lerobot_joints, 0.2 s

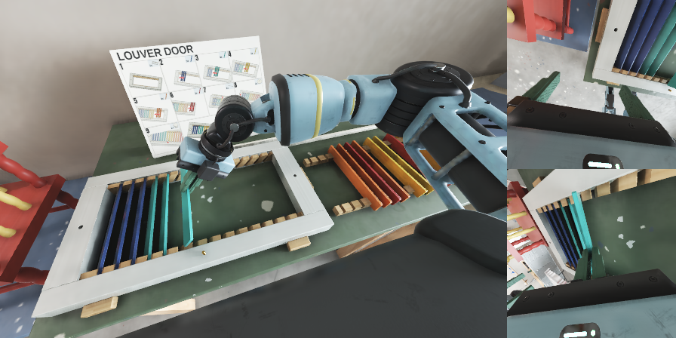R joints 124 24 -98 103 -74 45 71, 464 69 918, -6 64 -77, 0 -77 -64, 5. L joints 148 79 -91 131 112 -107 55, 341 351 1029, 0 0 -100, 0 -100 0, 110. Torso joints 364. Base. Camera 203 -21 1260, 61 -18 -77, -28 -96 0
{"right_j1.pos": 123.9, "right_j2.pos": 23.6, "right_j3.pos": -97.7, "right_j4.pos": 103.1, "right_j5.pos": -73.7, "right_j6.pos": 45.1, "right_j7.pos": 71.5, "right_grip.pos": 4, "left_j1.pos": 148.4, "left_j2.pos": 79.5, "left_j3.pos": -90.6, "left_j4.pos": 131.1, "left_j5.pos": 112.4, "left_j6.pos": -106.6, "left_j7.pos": 55.0, "left_grip.pos": 100, "t1.pos": 364.4, "forward.pos": 0.0, "left.pos": 0.0, "turn_left.pos": 0.0}

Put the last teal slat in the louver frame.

{"right_j1.pos": 123.5, "right_j2.pos": 23.2, "right_j3.pos": -97.9, "right_j4.pos": 102.8, "right_j5.pos": -74.1, "right_j6.pos": 44.8, "right_j7.pos": 71.6, "right_grip.pos": 0, "left_j1.pos": 148.4, "left_j2.pos": 79.5, "left_j3.pos": -90.6, "left_j4.pos": 131.1, "left_j5.pos": 112.4, "left_j6.pos": -106.6, "left_j7.pos": 55.0, "left_grip.pos": 100, "t1.pos": 364.4, "forward.pos": 0.0, "left.pos": -0.2, "turn_left.pos": 0.0}
